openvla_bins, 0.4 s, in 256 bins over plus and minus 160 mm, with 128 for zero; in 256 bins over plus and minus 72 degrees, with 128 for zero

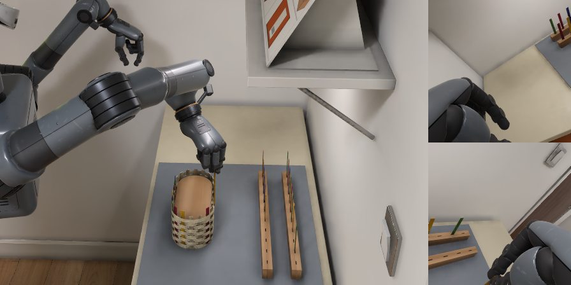R 0 63 1557, 8 85 51, 58 38 -72, 0, tips 16 40 123, 24 50 125, 6 45 63, -14 42 57. L -253 -251 1968, -1 84 54, -99 9 -14, 5, tips 17 -32 124, 25 -61 125, 6 -44 75, -13 -40 67. Base. Camera 1134, 0 -84 -54

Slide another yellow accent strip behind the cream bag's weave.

128 132 131 129 127 130 0 128 128 128 128 128 128 128 128 128 128 128 128 128 128 128 128 128 128 11 128 128 128 128 128 128 128 128 128 128 128 128 128 128 128
